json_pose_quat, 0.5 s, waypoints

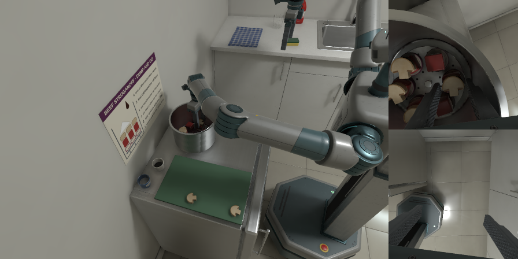R 450 -356 343, 0 0 -100, 0 -100 0, 128. L 736 123 69, 0 0 -100, -8 -100 0, 52. Base. Camera 283 869 939, 38 -57 -73, -88 -47 -9
{"right": {"position": [0.450, -0.356, 0.343], "rotation": [0.001, -1.000, 0.001, 0.000], "gripper": 0.128}, "left": {"position": [0.736, 0.123, 0.069], "rotation": [0.000, -0.999, 0.041, -0.001], "gripper": 0.052}, "base": [0.000, 0.000, 0.000]}

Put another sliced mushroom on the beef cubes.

{"right": {"rotation": [0.000, -1.000, 0.001, 0.000]}, "left": {"position": [0.730, 0.147, 0.188], "rotation": [0.000, -1.000, 0.025, -0.002]}}
